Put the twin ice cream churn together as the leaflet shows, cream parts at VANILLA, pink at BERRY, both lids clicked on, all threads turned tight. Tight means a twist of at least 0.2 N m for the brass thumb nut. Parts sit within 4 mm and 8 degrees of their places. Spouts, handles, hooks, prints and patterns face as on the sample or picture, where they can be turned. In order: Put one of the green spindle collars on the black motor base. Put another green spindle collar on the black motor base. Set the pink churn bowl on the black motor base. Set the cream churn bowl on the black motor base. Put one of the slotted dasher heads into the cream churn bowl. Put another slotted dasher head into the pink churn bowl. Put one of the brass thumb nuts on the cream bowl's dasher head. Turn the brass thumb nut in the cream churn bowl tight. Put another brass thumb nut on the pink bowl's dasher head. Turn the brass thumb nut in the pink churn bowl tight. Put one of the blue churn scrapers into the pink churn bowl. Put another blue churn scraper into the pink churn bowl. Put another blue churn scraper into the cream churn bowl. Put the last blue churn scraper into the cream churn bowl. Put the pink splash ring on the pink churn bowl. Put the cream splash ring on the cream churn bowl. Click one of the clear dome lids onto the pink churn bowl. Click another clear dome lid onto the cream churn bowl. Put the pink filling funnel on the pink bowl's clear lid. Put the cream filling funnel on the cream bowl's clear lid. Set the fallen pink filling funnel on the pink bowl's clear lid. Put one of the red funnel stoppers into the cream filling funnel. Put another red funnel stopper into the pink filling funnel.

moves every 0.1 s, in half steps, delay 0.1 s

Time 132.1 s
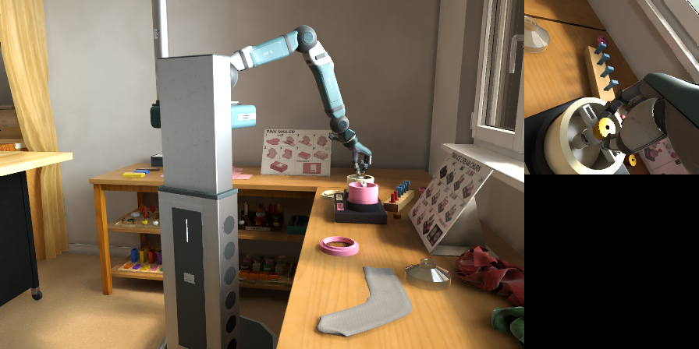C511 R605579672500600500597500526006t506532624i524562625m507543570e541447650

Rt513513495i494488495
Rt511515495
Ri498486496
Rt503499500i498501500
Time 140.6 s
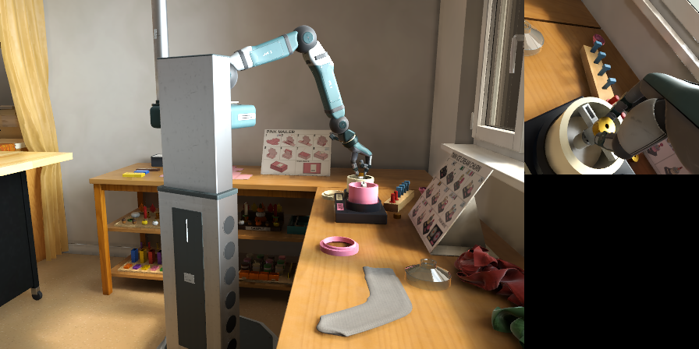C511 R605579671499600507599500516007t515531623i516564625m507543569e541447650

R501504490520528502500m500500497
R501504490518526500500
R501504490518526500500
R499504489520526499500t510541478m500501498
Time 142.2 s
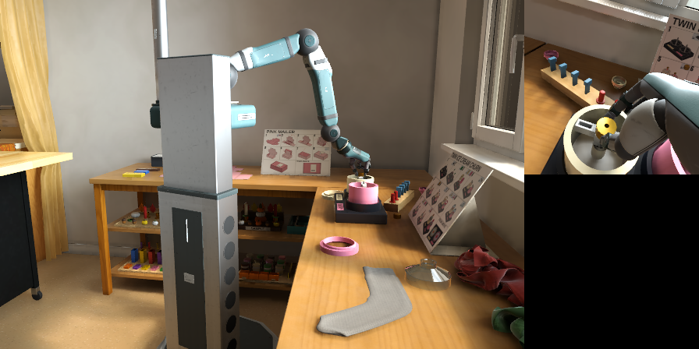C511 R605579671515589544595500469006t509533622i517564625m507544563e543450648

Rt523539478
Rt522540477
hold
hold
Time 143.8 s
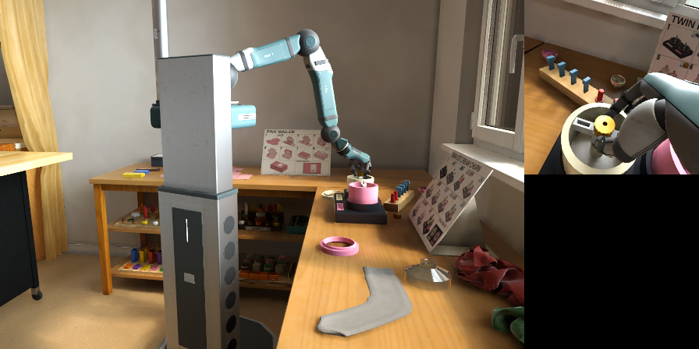C511 R605580671515588544595500468023t514521624i517575626m507544566e543451648

Rt501498501m500500506
R501500499t500502500m500501504
R500498500m500501503
R500488500
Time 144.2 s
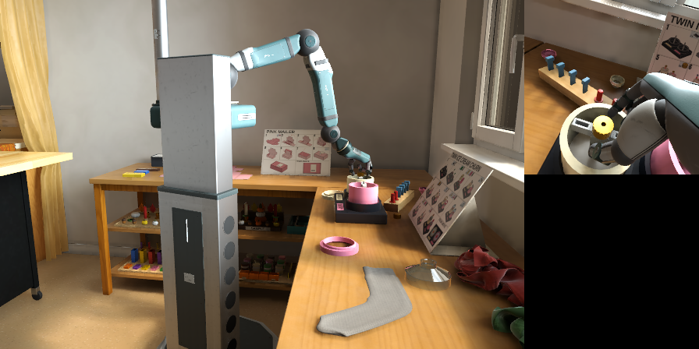C511 R605580670515588544595500468028t515517624i516577626m507543573e543450648

R499478501
R499478501
R500482500
R501488501
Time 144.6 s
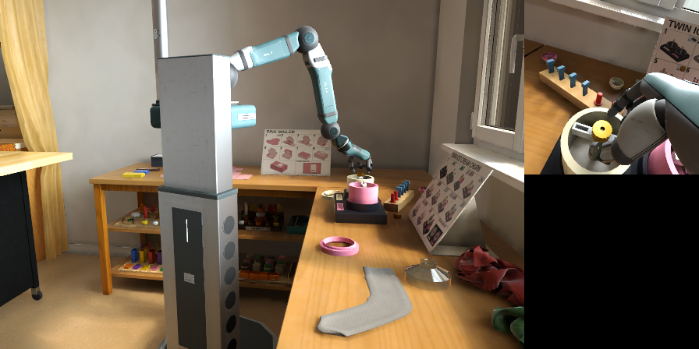C511 R604576670515588544595500468028t515518624i516576626m507544574e542447647

R500496500
hold
hold
Rt500493500i500507500
Rt500481500i500519500
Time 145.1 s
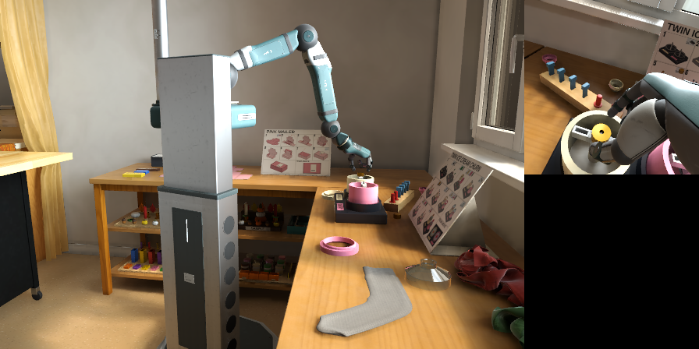C511 R605575670515588544595500468029t515517624i516578626m507544574e541446647

Rt500471499i500528498
hold
hold
hold
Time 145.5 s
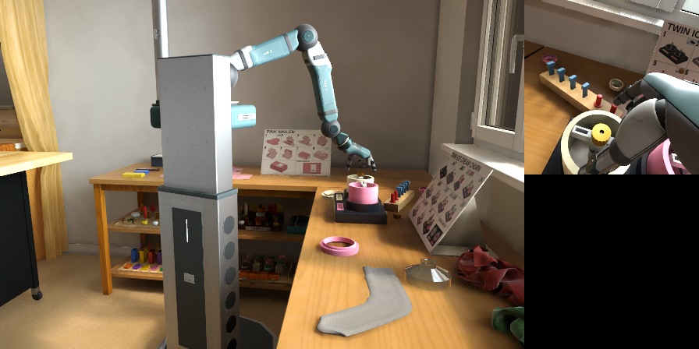C511 R605575670515588544595500468071t515489623i515605624m507544574e541446647

hold
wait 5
R516490482492496500500t500504502i500492502
R535480464483492501500t500512502i500482502
R551474446476488503500t500512501
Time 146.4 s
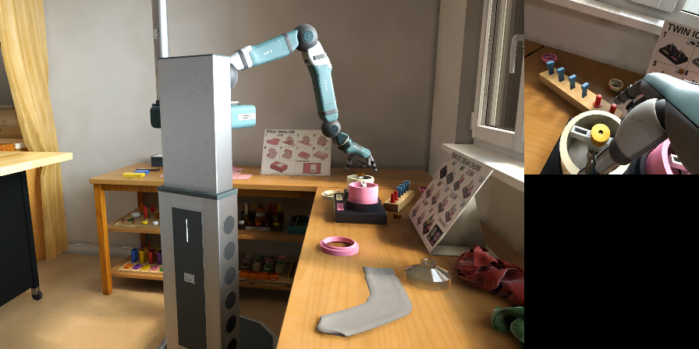C511 R607573668514590541595499470068t515489623i515601625m507544574e541445645

R560476433472484504500t500512501i500488500
R564486426469482504500i500490500
R564500423469480504500t500504499i500489500
R560522422471480506500t500502498i500495500
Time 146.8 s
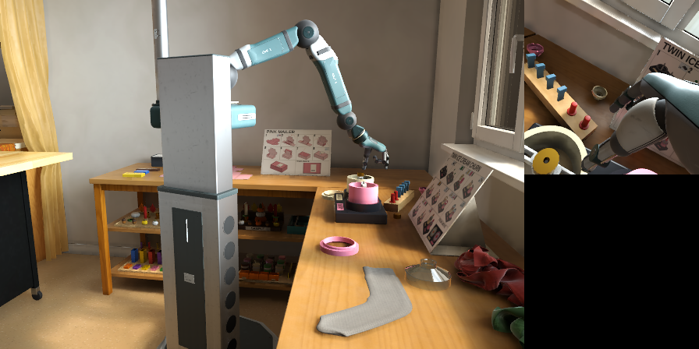C511 R619570654508597523598496482045t515504626i515583626m507544574e543446637

R556544426472480507500t500506499i500495500
R546568437476482505500t500510500
R536586449483486504500t500511500
R524598465490492502500t500503500i500494499
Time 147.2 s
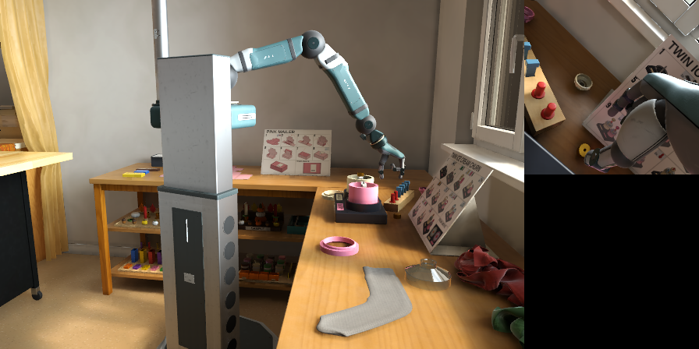C511 R630581639501600505600499497035t515510625i515577626m507544574e548461632

R513598477494496500500t501517498i502480496m500500498
R505584488496496499500t500502499i500497499m499500500
R501562496t500502500i499506501m500500501
R501534499
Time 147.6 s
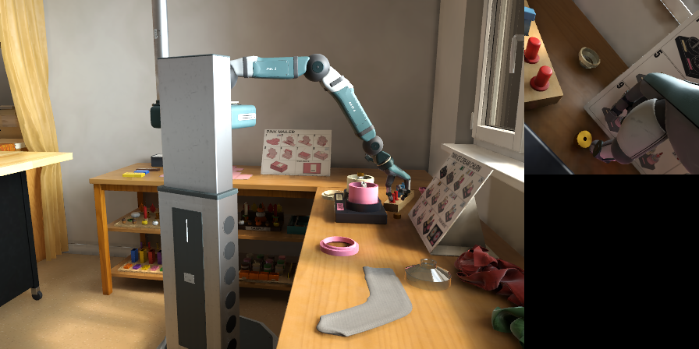C511 R633600635500600500600500501019t516521624i516566624m506544573e551479630

hold
Ri500502500
hold
R497502500
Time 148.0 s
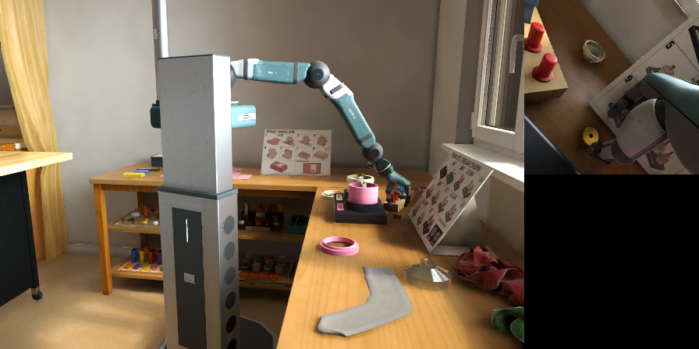C511 R633603634500600500600500500027t515518624i515576626m507544575e551480630

R499514501
R500528500
R500534500
R500534500
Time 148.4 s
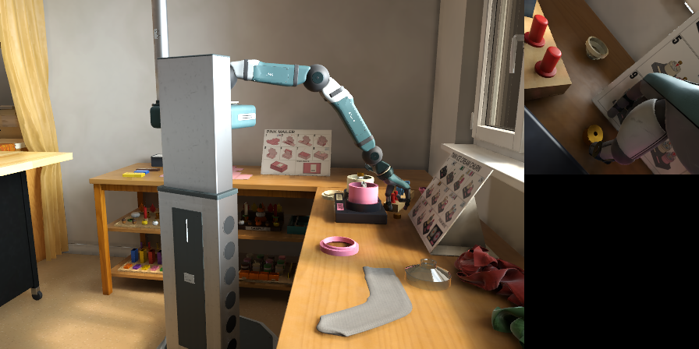C511 R633608634500600500600500500027t515518624i515576626m507544575e550485630

R500530500
R499526499
R499516499
hold
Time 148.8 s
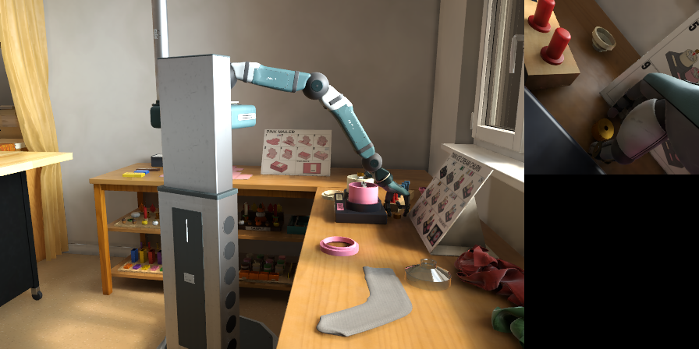C511 R633613634500600500600500500027t515518624i515576626m507544575e550491630

hold
Rt500506500i500495500
hold
R500500500i500495500
Rt500505500i500494500
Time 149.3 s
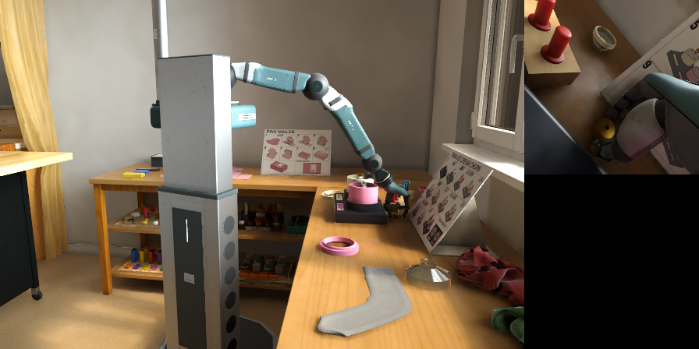C511 R633613634500600500600500500021t515522625i515572626m507544575e550491630

Rt500504500i500495500
Rt500504500i500494500
Rt500505500i500494500
Rt500505500i500494500
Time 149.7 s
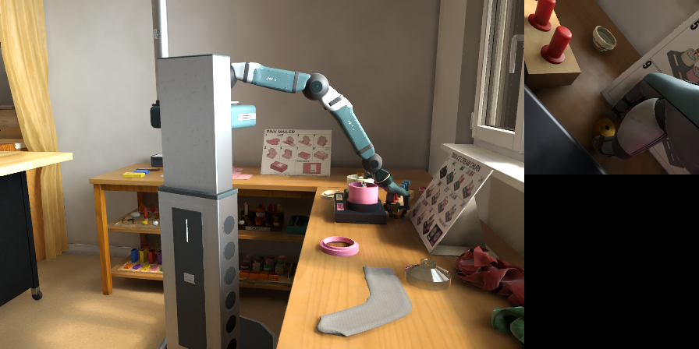C511 R633613634500600500600500500014t515526625i515567626m507544575e550491630

Rt500503499i500496499m500500499
Rt500508497i501492497m500500497
Rt501513496i502487496
Rt501514496m500500497
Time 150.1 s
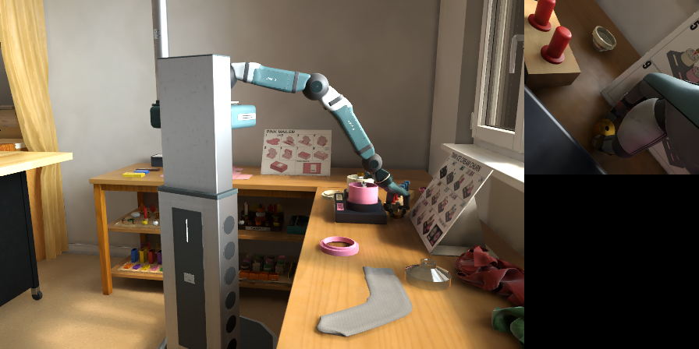C511 R633613634500600500600500500012t515527624i515565625m507544573e550491630

R500496500i502487496m500500497
R500476500m500500497
R500452500m500500497
R499426501m500500497
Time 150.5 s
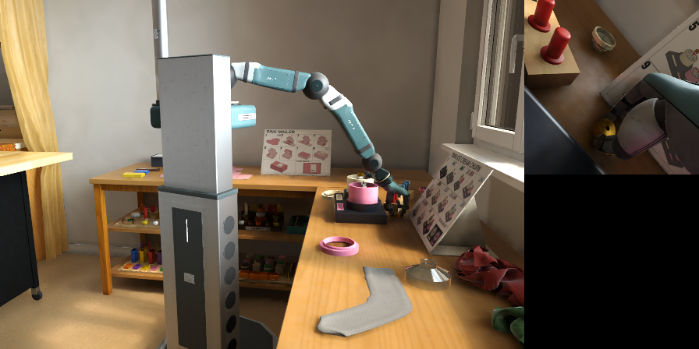C511 R633610634500600500600500500011t515528624i515564625m507544569e550486630

R494408500
R486400501m500500497
R476402500
R463408499m500500497
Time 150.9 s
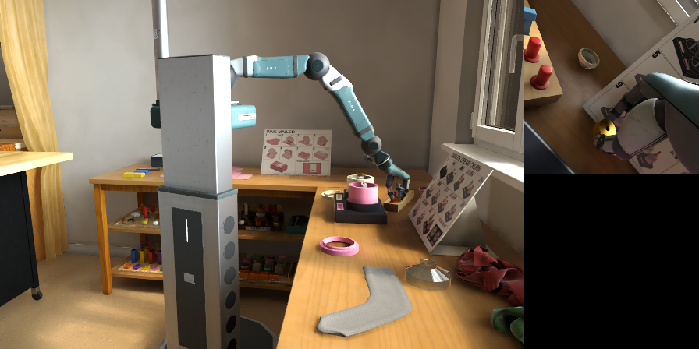C511 R631591634501600500600499500011t515528624i516563625m507544566e549465630

R448416498
R429434498
R415454499m500501498
R406474499500502503500
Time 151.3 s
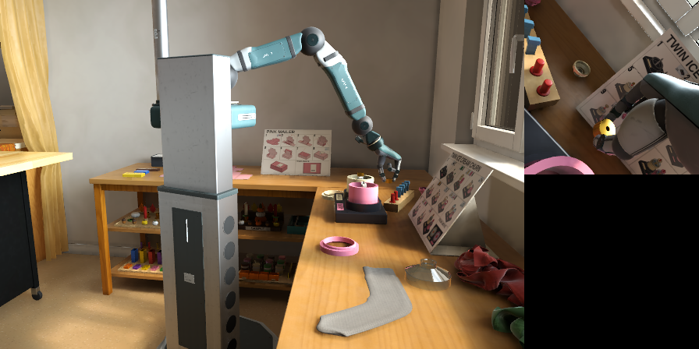C511 R618575634501600500600499500011t515528624i516563625m507544564e543445630

R408486498
R423490498
R446490500
R473494500
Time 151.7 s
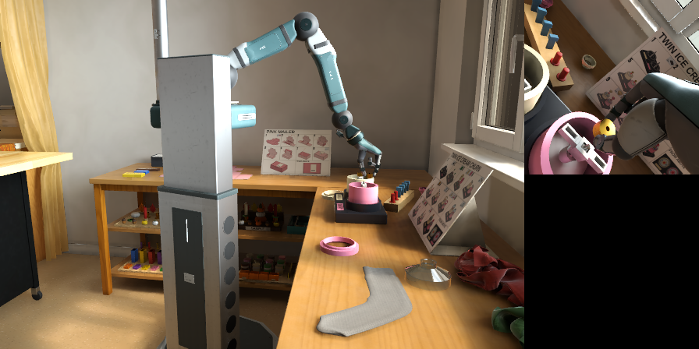C511 R601572633500600500600500500011t515528624i515563625m507545562e539437630

hold
hold
hold
R501506501497496503500
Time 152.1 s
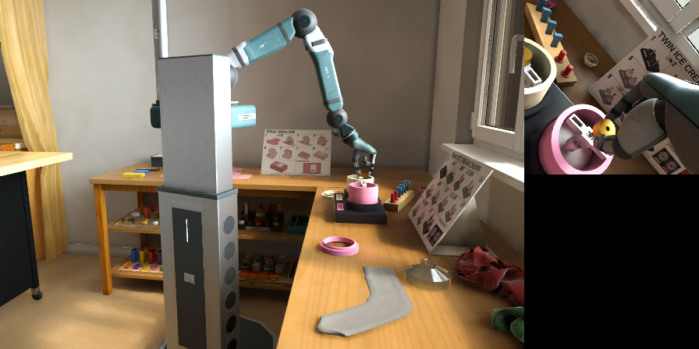C511 R599571633500600500600500500011t515528624i515563625m507545562e538436630

R502512504494492503500
R502518504494492503500
R501522501494492503500
R501522501
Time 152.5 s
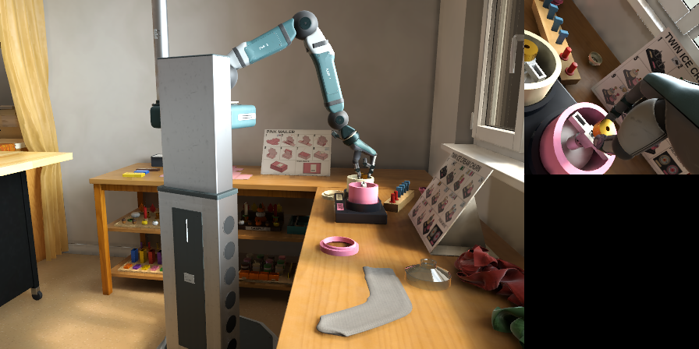C511 R599574634498600497600502505011t515528624i515563625m507545562e540439630

R499520501
R500512500
hold
hold
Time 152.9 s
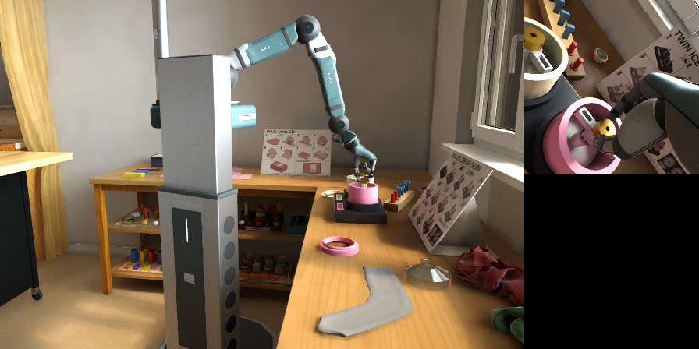C511 R599578634497600496600503506011t515528624i516563625m507545562e541442630

R500500500t502510498i501492498
Rt500503499i500497499
Rt500499500i500501500
Rt500497500i500503500
Rt500495500i500505500
Rt500486500i500515500m500499505
Rt500489500m500498507
